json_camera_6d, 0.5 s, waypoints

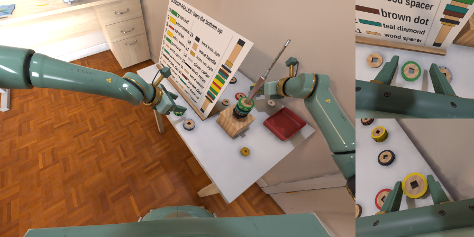R 367 -142 611, -15 -21 96, 98 -18 11, 48. L 4 -61 537, 63 9 77, 46 75 -47, 62. Base. Camera 1185, 0 -53 -85
{"right": {"position": [0.367, -0.142, 0.611], "rotation": [-0.152, -0.959, -0.237, 0.976, -0.183, 0.115], "gripper": 0.048}, "left": {"position": [0.004, -0.061, 0.537], "rotation": [0.626, -0.653, -0.427, 0.464, 0.752, -0.468], "gripper": 0.062}, "base": [0.000, 0.000, 0.000]}

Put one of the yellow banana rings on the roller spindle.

{"right": {"position": [0.299, -0.159, 0.477], "rotation": [-0.490, -0.806, -0.332, 0.723, -0.589, 0.361], "gripper": 0.038}, "left": {"position": [0.004, -0.060, 0.538], "rotation": [0.626, -0.653, -0.427, 0.464, 0.751, -0.469], "gripper": 0.062}, "base": [0.000, 0.000, 0.000]}
